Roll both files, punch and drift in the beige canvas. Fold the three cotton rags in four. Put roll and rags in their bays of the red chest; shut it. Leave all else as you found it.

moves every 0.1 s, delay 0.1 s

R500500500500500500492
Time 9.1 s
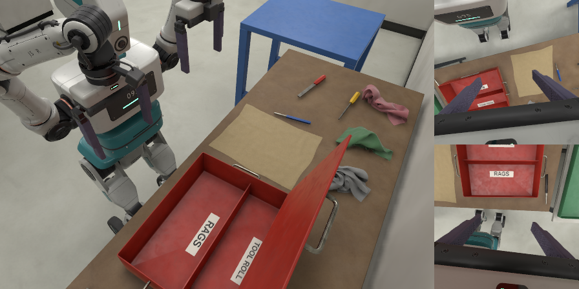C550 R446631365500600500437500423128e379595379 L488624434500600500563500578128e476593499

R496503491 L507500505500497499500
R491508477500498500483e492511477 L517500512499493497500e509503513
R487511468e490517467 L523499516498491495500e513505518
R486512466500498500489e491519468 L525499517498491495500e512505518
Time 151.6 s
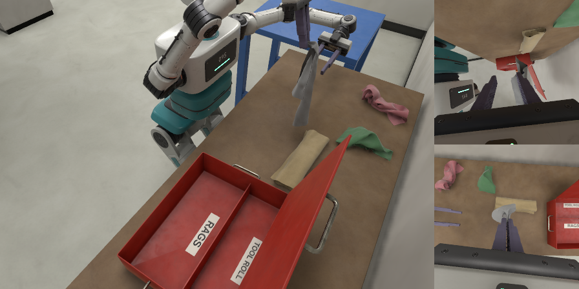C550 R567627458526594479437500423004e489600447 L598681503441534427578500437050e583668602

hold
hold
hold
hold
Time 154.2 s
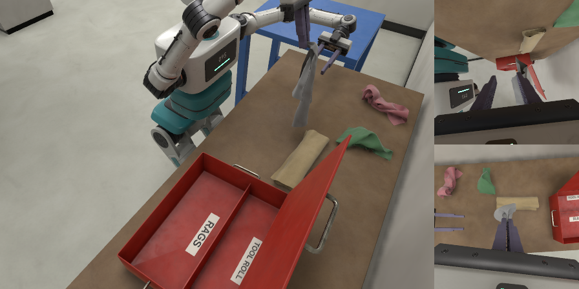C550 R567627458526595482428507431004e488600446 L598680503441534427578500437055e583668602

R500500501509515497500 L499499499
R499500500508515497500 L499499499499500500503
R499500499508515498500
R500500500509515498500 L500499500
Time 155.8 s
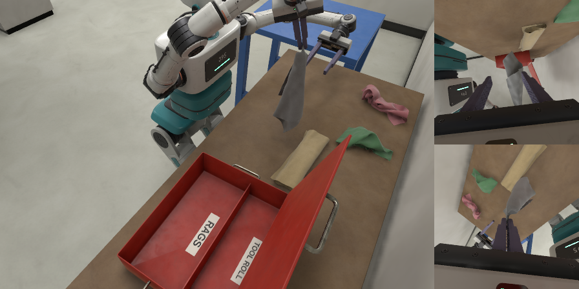C550 R566627459535591522407531517003e480602427 L597678502440532427578500437075e583668602

R498500501517506499500e496519468 L500499499
R497501500517506499500 L499499499500500500505
R497501501517506498500e489519472 L499499499
R498500501517507498500 L499498500
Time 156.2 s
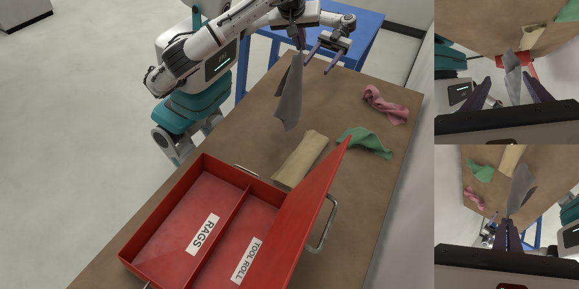C550 R565628459539582541410527534003e477610414 L597678501440532427578500437080e583668602

R498501500517507499500
R498500500517506499500 L500499500499500500505
R498500500517506498500 L500499499
R499500500517506498500 L500499499500500501500
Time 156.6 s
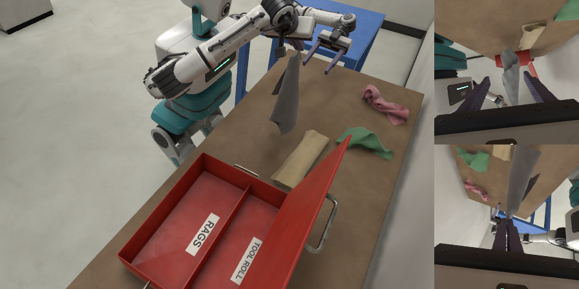C550 R564628459546568556414518548003e471618403 L597677501440532426578500437085e583668602

R498499500517506499500
R499499500517506499500 L500499500500500500505
R500498500517506498500 L499499500
R500498499515506498500
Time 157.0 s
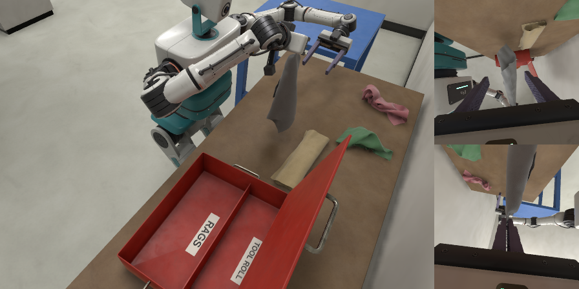C550 R564628459554551567420506560003e464626395 L597677501440532426578500437090e584668602

R500498500509504499500
R500499500503501500500
hold
hold
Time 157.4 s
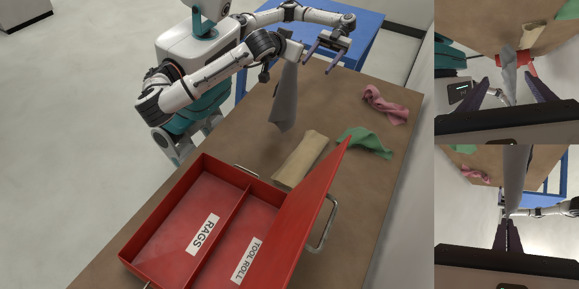C550 R564627459558542570423500564003e460631392 L597677501440532426578500437090e583668602

hold
hold
hold
hold
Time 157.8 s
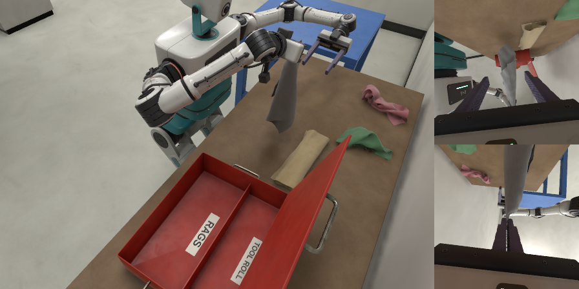C550 R564627459557542570423500563003e460631392 L597677501440532426578500437090e583668602

hold
hold
hold
hold
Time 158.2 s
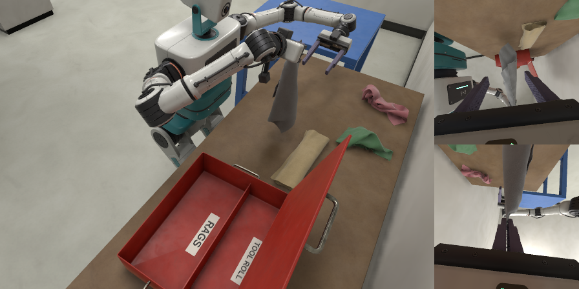C550 R564627459557542570423500563003e460631392 L597677501440532426578500437090e583668602

hold
hold
hold
hold
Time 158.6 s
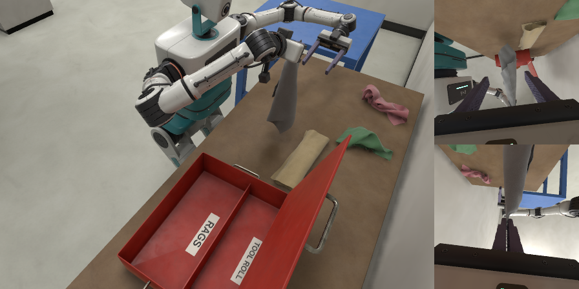C550 R564627459557542570423500563003e460631392 L597677501440532426578500437090e583668602

hold
hold
hold
hold
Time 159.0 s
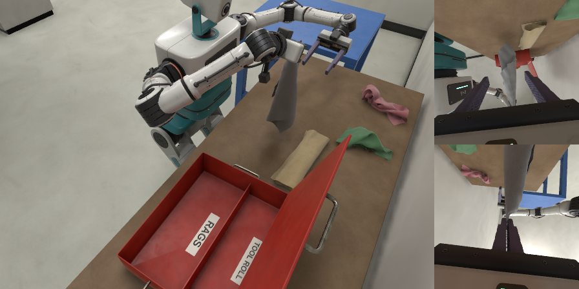C550 R564627459557542570423500563003e460631392 L597677501440532426578500437090e583668602

hold
hold
hold
hold
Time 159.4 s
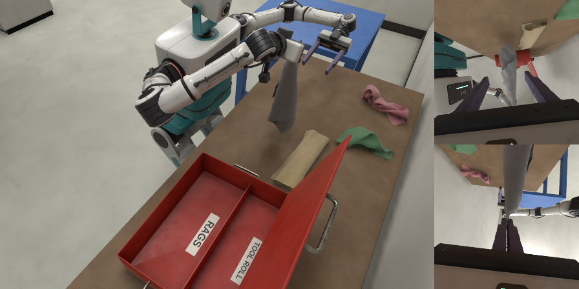C550 R564627459557542570423500563003e460631392 L597677501440532426578500437090e584668602

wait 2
R503499498500504500500 L498500495499496501496
R506499496500508500500 L496500489498492501493
R507497495500509500500 L494500487498490500500
R508497494500509500500 L494500486498489500489
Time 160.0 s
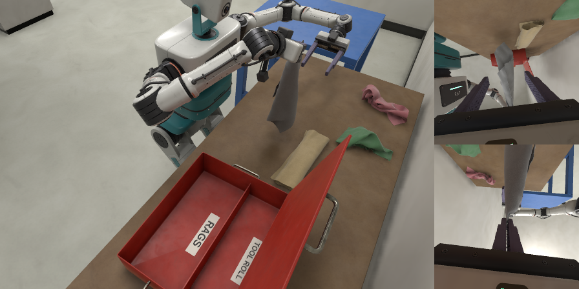C550 R565627458562543566427500569003e459630392 L595677498446530421582500443087e582668604

R509497492500509500500 L493501485498489501500
R509497492500509500500 L492501484498490501497
R509497492500509500500 L492501483498490500500
R510497492500509500500 L492501483498490500497
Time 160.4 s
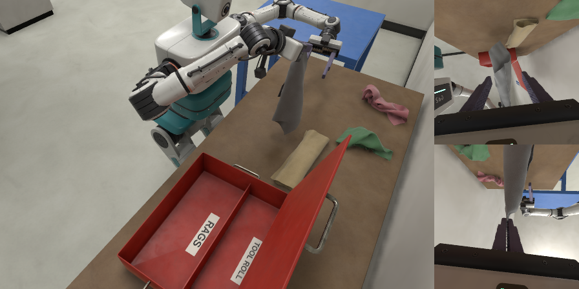C550 R569625455570543557437500578003e457627393 L592677491459527413590499457076e577667610

R510496492500509500500 L491502483498490501500
R510496492500509500500 L491502482498490501496
R510496491500509500500 L491501482499490501500
R510497491500509500500e496488508 L491501483499490501497
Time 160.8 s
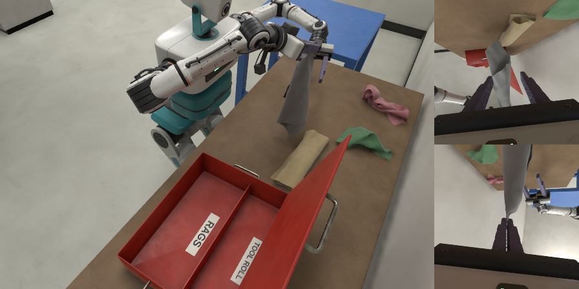C550 R574624451577543547448500585003e456623396 L588678483473524407596499472069e574667613

R510497493500509500500e493480513 L492501483498490500500
R509497493500509500500e489474519 L492501484498490500497
R508497493500509500500e489472523 L493502485498490500500
R508496492500509499500e490474524 L494501487498490500496
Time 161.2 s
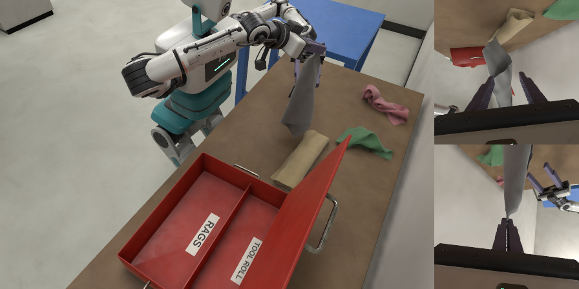C550 R577623448582543538458499591003e453615401 L585678476486522404599499485063e574667613

R506497493499507499500e492479521 L495500490499492501500
R504499496499505500500e495485517 L496500493499494501500
R503499497500505500500e497488515 L498501494499494500500
R503498496500505500500e496488515 L498500495499495500497
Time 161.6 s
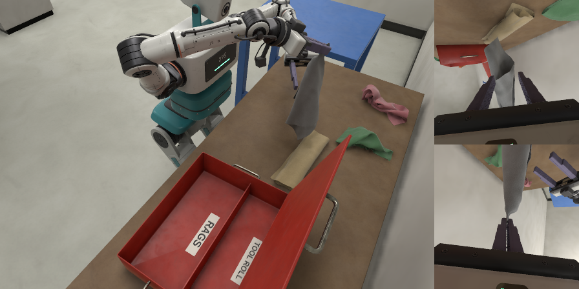C550 R580622445586542528469500595003e450606410 L582679471499520402600499499059e575666612

R503499497500505500500e497487516 L497500495499495501500
R503499497500505500500e497487517 L498501495500495501500
R502500497500505500500e497488518 L499501496499494500500
R501499497500504500500e498491515 L500499497499495500500
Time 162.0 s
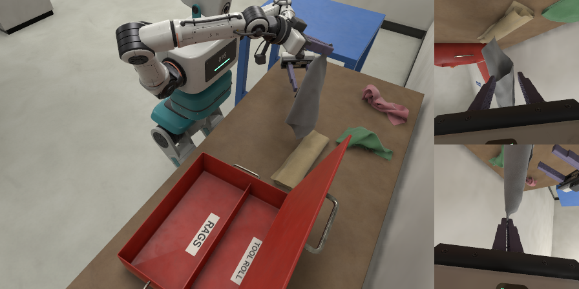C550 R582621444588542522476500597003e449601417 L581679469506519402600500506056e577667610

hold
R501500499500501500500
hold
hold
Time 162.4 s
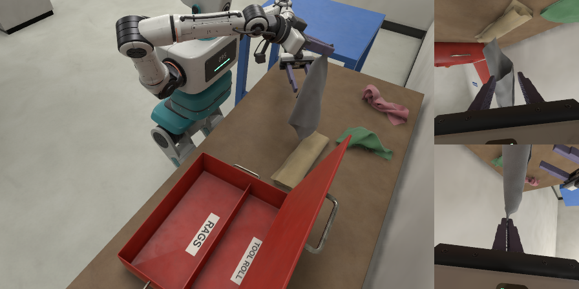C550 R582621443588542520478500598003e448599420 L581679468509518402600500510056e578668609

hold
hold
hold
hold
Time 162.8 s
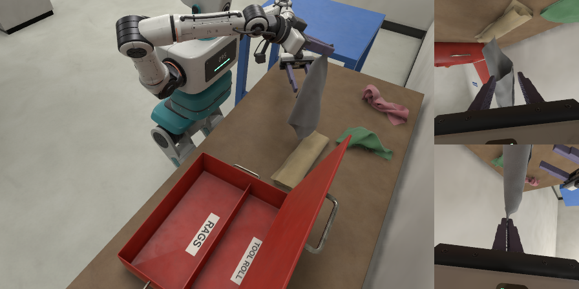C550 R582621443588542520478500598003e448599420 L581679468509518402600500510056e578668610

hold
hold
hold
hold
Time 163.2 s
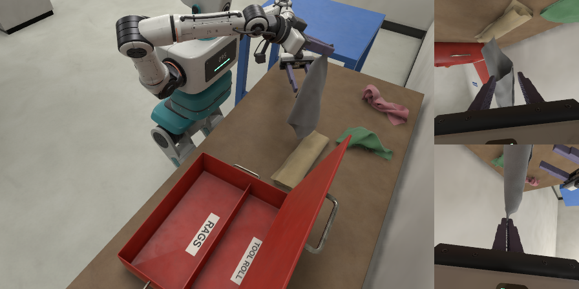C550 R582621443588542520478500598003e448599420 L581679468509518402600500510056e578668610

hold
hold
hold
hold
R503500496 L504500496501496500497
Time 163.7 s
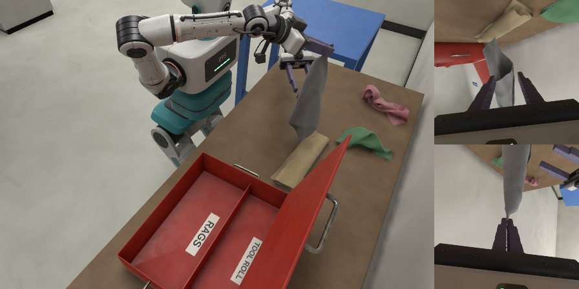C550 R582621443588542520478500598003e448599420 L581679468509518402600500510056e578668610

R507500493 L508498492502493501500
R509500490e510506491 L508496490502492501500
R511499489e511507489 L507494490502492501500
R511500488 L506492490502492501497
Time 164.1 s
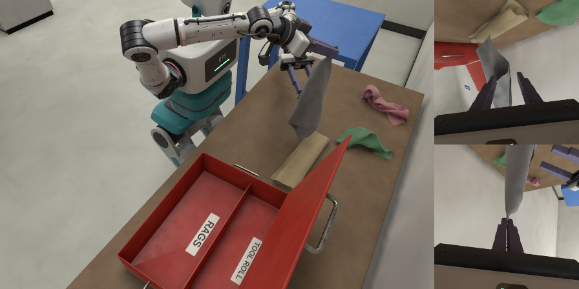C550 R585621440588543520478500598003e451600418 L584678465519521404598501519053e581670605

R512500488 L505492489502492500495
R513500488e513509490 L504493489503492500500
R513500487e514511488 L503493488503492501500
R512500486 L502493488502491501500
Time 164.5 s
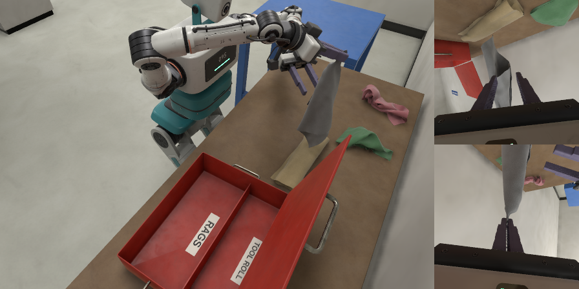C550 R591621435588543520478500598003e456603414 L586674460530525408595501531048e588671594

R511500488 L501493488502491501496
R511500490 L500494488503492501500
R510500490 L499495488503492501500
R508500491 L500496489502491501500e508491462
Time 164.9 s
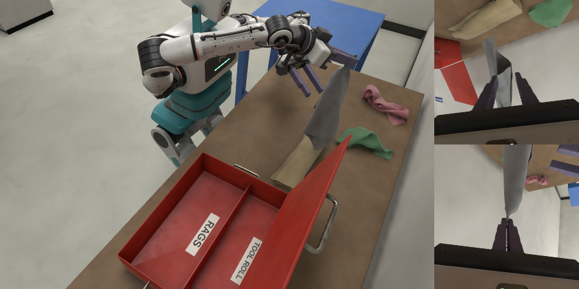C550 R596621429588543520478500598003e462607411 L586671455541529414590501543044e594670579

R506499493 L501496489501489501500
R503499497 L499496487501488501500
R501500499 L496495485502488501497
L494495485502488501500
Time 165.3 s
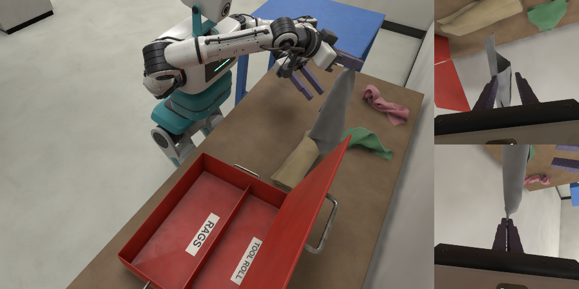C550 R598621427588542520478500598003e465608410 L586670449554532422582501557044e597666560

L493496486502488501500
L492497487501488501500
L491497488501488501500
L492498491502488501500e486487461
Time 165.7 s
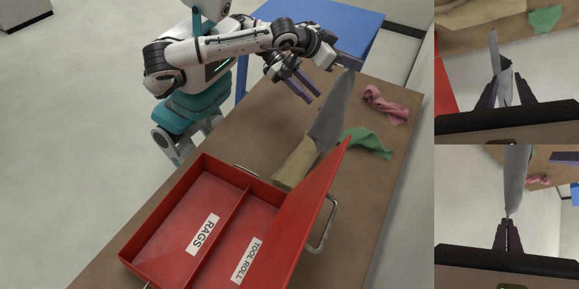C550 R598621427588542520478500598003e465608410 L583668443567534434570501572041e594661538

L494498495502488501500e485482468
L496499501501488502500e486478477
L498500504501489501500e488478484
L500500504501493501500
